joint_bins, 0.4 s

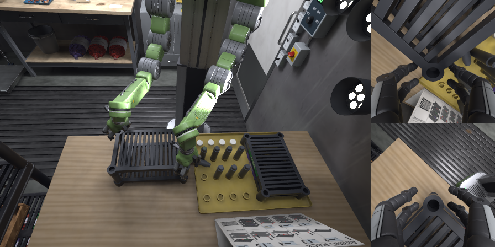R joints 5 10 45 46 101 143 -37, 528 -325 161, -20 -34 -92, -86 52 0, 62, tips 18 -39 146, 18 39 146, -18 39 146, -18 -39 147. L joints -17 40 25 27 28 -110 21, 657 54 155, 7 11 -99, -86 52 0, 63, tips 18 39 147, 18 -40 147, -18 -39 146, -18 39 147. Torso joints 832. Base. Camera 1022 53 947, -61 -5 -79, -17 98 7

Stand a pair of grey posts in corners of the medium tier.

123 110 156 132 115 132 96 126 128 128 128 128 128 128 128 128 128 128 128 128 131 123 149 126 146 109 147 127 128 128 128 128 128 128 128 128 128 128 128 128 128 128 128 128
